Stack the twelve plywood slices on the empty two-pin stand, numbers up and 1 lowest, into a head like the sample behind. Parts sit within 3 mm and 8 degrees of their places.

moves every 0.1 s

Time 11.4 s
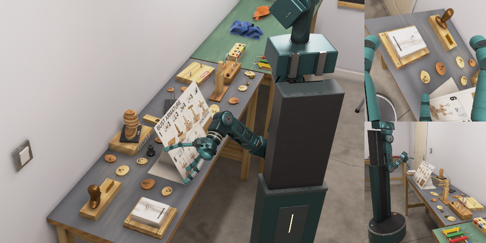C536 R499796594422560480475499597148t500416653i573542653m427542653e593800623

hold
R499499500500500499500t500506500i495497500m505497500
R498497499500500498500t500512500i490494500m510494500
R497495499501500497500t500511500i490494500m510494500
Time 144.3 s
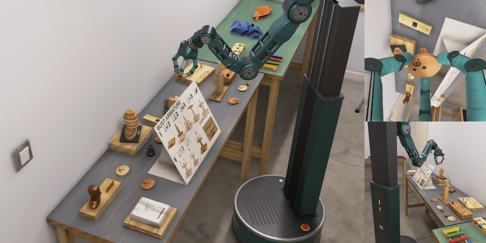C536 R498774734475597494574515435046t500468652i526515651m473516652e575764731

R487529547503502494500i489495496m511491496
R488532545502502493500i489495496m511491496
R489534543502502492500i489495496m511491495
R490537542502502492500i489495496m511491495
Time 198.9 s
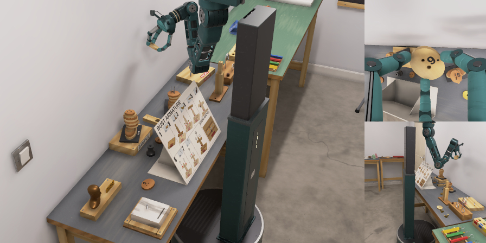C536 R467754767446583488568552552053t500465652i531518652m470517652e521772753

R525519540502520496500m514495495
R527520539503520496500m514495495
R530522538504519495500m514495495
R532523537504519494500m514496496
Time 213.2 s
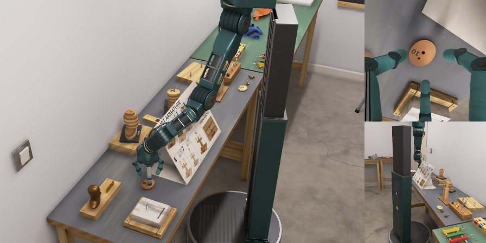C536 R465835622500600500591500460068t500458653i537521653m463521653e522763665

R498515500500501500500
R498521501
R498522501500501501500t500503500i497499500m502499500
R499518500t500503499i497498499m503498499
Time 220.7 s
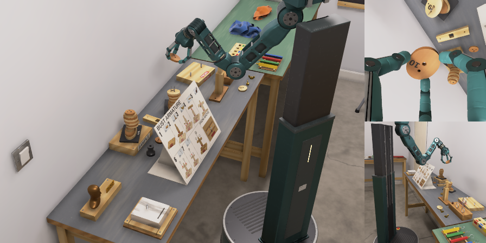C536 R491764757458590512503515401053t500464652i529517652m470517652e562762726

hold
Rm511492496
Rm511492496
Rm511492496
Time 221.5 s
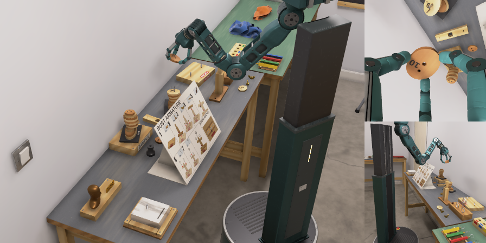C536 R491764755457590512503515401053t500464652i529517652m470517652e562762725

R500501502m511492496
R499504506500500498500m511492496
R499511510499500495500m511492496
R498525513498500492500m511492496
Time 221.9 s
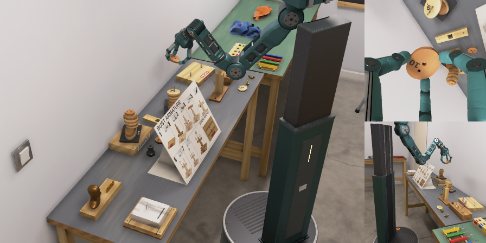C536 R490766757460591512504515401053t500464652i529517652m470517652e561762726

R498538516498500490500m511492496
R497547517497499487500m511492496
R497550518496499485500m511492496
R496551518495500484500m511492496
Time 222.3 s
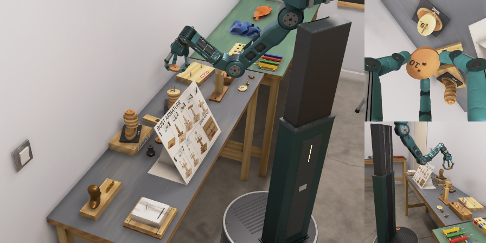C536 R490784763477597508507509401053t500464652i529517652m470517652e561761730

R496550517495500484500m511492496
R496545514496500487500m511492496
R497538511497499490500m511492496
R498528507498499493500m511492496
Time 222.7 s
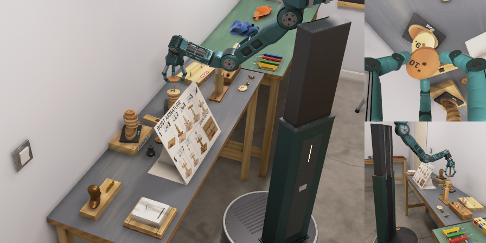C536 R489803769497600501508502400053t500464652i529517652m470517652e555755734

R499517504499500496500t500511497m511492496
R500508501m511492496
Rm511492496
Rm511492496
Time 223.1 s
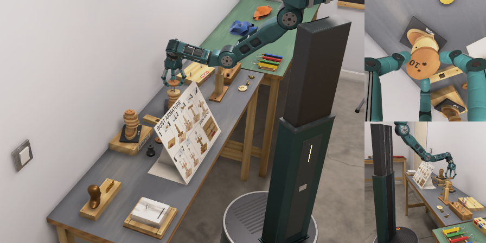C536 R488808770500600500508500400053t500464652i529517652m470517652e553753735

Rm511492496
R500501500m511492496
R500505500m511492496
R499508500m511492496
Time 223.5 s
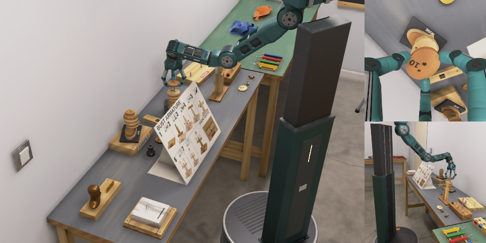C536 R488809770500600500508500400053t500464652i529517652m470517652e553753735

R499509500m511492496
R499508500m511492496
R500509500m511492496
R500511500m511492496
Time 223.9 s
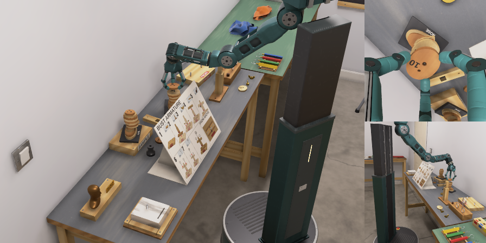C536 R488813770500600500508500400053t500464652i529517652m470517652e553753735

R500514500m511492496
R500515500m511492496
R500512500m511492496
R500507501t500507498i492495498m507495498
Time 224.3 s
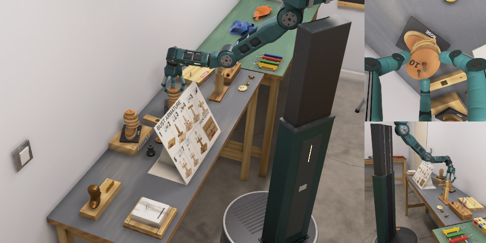C536 R488818770500600500508500400053t500464652i529517652m470517652e553752736

R500503501t500502500i498499500m502499500
Rt500499500i501500500m499500500
Rt500498500i501501500m499501500
R500500500t500498500i501501500m499501500
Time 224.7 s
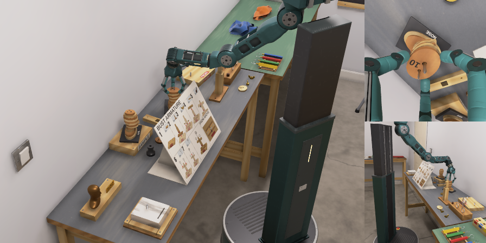C536 R488819770500600500508500400057t500462652i531518653m469518652e552752736

Rt500498500i502501500m498501500
Rt500496500i505503500m496503500
hold
Rm497502500
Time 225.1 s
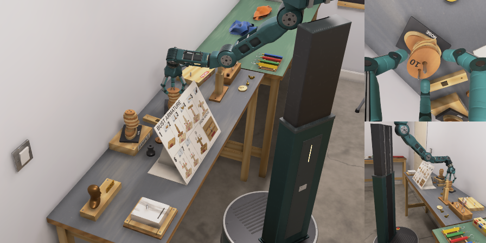C536 R488819770500600500508500400066t500458652i536521653m465520652e552752736

Rt500499500m498501500
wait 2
R501491500
R501480500t500503500i498499500m502499500
R502467500501501501500i496498500m503498500
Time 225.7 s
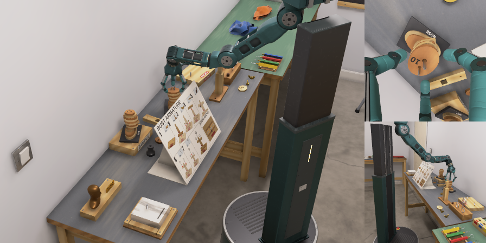C536 R488815770500600501508501400067t500459652i536521653m464521652e553753735

R506459500501504503500t500506499i491495498m508495499
R519462501503513507500t500501500i498499500m501499500
R533474502505522512500i502501500
R542491503506527515500
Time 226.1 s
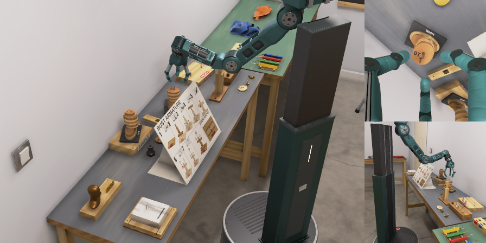C536 R495801771490599506491505401058t500462652i532518652m467519652e561760733

R544505504505529515500
R544515504503530515500
R542519504501531515500
R541522504499530516500
